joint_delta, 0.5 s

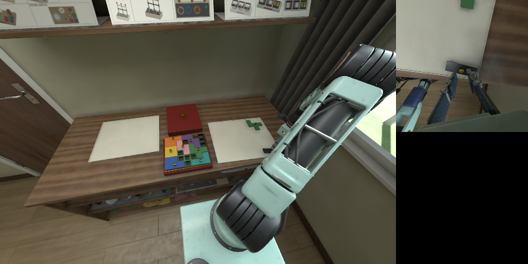R joints 58 45 7 96 -8 39 -68, 350 -420 76, 1 -1 -100, 36 -93 1, 29. Torso joints 382. Base. Camera -4 121 734, 63 -12 -77, -18 -98 0

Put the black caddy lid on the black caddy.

R493522496501497477506500
